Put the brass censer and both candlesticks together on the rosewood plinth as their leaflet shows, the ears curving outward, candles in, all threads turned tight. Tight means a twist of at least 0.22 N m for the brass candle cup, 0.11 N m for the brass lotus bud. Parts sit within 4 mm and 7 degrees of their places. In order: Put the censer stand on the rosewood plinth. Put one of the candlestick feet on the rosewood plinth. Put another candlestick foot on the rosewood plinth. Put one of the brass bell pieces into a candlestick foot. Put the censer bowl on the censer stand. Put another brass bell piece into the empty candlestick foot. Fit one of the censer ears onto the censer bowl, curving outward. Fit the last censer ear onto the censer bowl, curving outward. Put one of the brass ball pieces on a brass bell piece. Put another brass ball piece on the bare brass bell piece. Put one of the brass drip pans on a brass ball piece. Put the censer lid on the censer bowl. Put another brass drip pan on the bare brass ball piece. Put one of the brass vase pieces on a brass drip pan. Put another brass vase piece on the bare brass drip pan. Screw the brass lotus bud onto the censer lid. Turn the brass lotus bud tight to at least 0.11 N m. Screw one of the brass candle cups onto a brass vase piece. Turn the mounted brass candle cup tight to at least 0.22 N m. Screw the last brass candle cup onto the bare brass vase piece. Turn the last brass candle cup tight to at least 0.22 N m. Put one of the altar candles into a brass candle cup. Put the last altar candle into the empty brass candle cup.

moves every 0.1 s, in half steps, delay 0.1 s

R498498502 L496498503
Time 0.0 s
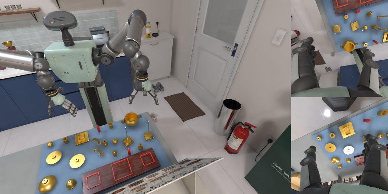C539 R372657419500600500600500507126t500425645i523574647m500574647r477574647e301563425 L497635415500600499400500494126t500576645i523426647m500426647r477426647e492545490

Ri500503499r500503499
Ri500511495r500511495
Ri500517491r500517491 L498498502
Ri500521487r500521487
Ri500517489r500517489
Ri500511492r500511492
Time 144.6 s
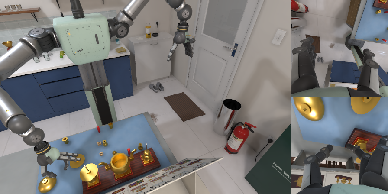C539 R385688341518596479578499563036t500473645i523601631m500526647r477601631e319584398 L553593468500600500410500456126t500576645i523426647m500426647r477426647e519504536

R405540497505536505500
R407540497505534503500
R422534498505528503500
R440522498504522501500
R469510500502512502500
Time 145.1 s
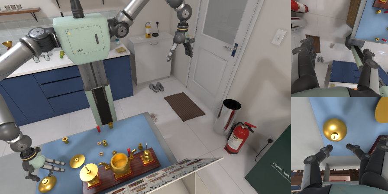C539 R363697340509598480592499539036t500473645i523601631m500526647r477601631e313587401 L553593468500600500410500456126t500576645i523426647m500426647r477426647e519504536

hold
R501498504500500500500
hold
R498502502
R498522502
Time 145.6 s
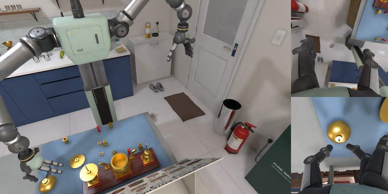C539 R362698340509598480593499537036t500473645i523601631m500526647r477601631e313587401 L553593468500600500410500456126t500576645i523426647m500426647r477426647e519504536

R501540504
R501542504
R500530502
R500516500
hold
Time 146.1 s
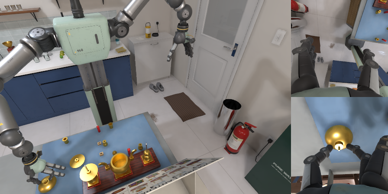C539 R362707340509598481593499537036t500473645i523601631m500526647r477601631e317592401 L553593468500600500410500456126t500576645i523426647m500426647r477426647e519504536

R498498502
hold
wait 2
Rt500503500m500497500r500502498
Rt500505500m500495500
R498498502500502500500m500495500
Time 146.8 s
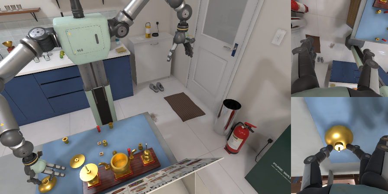C539 R362707340509598481593499537032t500474645i523601631m500524647r477600631e317592401 L553593468500600500410500456126t500576645i523426647m500426647r477426647e519504536

Rt500505500m500495500
Rt500505500m500495500
Rt500505500m500495500
R500498500t500501500m500495500
Rt500504499m500494498
R500498502500502500500t500512496i500499501m500483493r500499500
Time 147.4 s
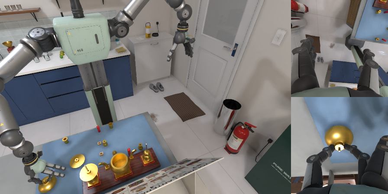C539 R362707340508598481593499536021t500479645i523601631m500518647r477600631e317592401 L553593468500600499410500456126t500576645i523426647m500426647r477426647e519504536

Rt500520492i500496503m500473487r500497503
Rt500521490i500493505m500470484r500494505
Rt500522490i500493505r500494504
Ri500493505m500470485r500494504
Rt500521491i500493504r500496503
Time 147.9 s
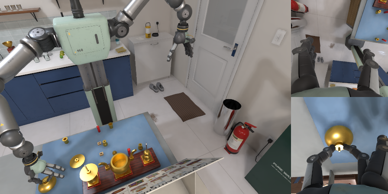C539 R362707340508598481594499535018t500481645i523594636m500516646r477593637e317592401 L553593468500600500410500456126t500576645i523426647m500426647r477426647e519504536

Ri500493504r500493504
R500498502500502500500i500493504r500494504
Ri500493504r500497502
Ri500493504r500497502
R498494502i500493503r500499501
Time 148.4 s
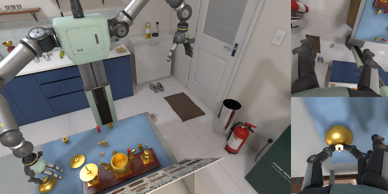C539 R362707340508598481594499534018t500481645i523584642m500516646r477586642e317592401 L553593468500600500410500456126t500576645i523426647m500426647r477426647e519504536

R498488502
R500474502r500501499
R505456503498504500500r500503498
R515438503498512500500
R527422504500522500500
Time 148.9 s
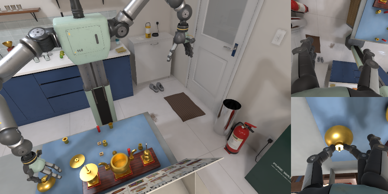C539 R362701340507598480595499532018t500481645i523577645m500516646r477584643e314588401 L553593468500600500410500456126t500576645i523426647m500426647r477426647e519504536

R538412506500528500500e509468486
R544406505500532500500e517466482
R544406505500532500500e523468481
R542406506500532500500
R542404506500534500500
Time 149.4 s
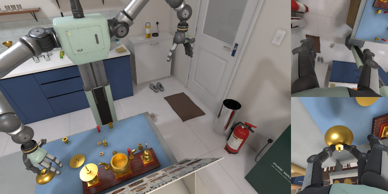C539 R373678341502598479600499506018t500481645i523577645m500516646r477586642e317580398 L553593468500600500410500456126t500576645i523426647m500426647r477426647e519504536

R542404506502534500500e540464477
R542406506502532500500e544444476
R538412506500530500500e550432475
R534422505500526500500e543438481
R523442503500520500500e538456488 Le498502492
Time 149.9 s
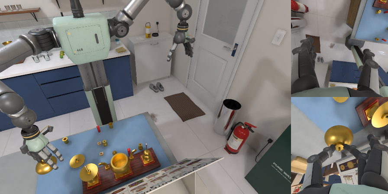C539 R383656342497598479598499478018t500481645i523577645m500516646r477586642e324568394 L553593468500600500410500456126t500576645i523426647m500426647r477426647e519503536

R513466501500512500500e523476493
Re514490497
R496496503 Le503502493
Re508502498
hold
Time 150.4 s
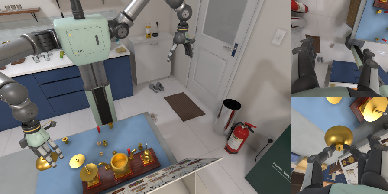C539 R386648342495598480595499469018t500481645i523577645m500516646r477586642e328561392 L553593468500600500410500456126t500576645i523426647m500426647r477426647e519503536

hold
B500500501
B500500509
B500501524
B500501541
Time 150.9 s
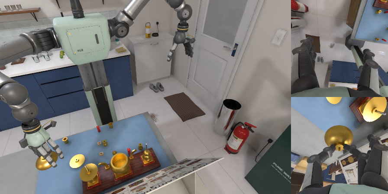C539 R389648342495598480596499471018t500481645i523577645m500516646r477586642e332562390 L554593470500600500411500454126t500576645i523426647m500426647r477426647e519504540

B500502555
B500502564
B500503567
B500502564
B500502558
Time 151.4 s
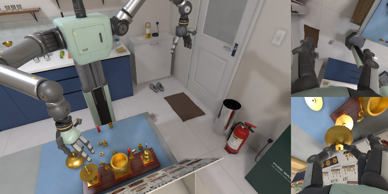C539 R429648345499598479600499493018t500481645i523577645m500516646r477586642e365562379 L562593507500600500423500436126t500576645i523426647m500426647r477426647e511504568

B500501547
R494498499 B500501533
B500500515
hold
hold
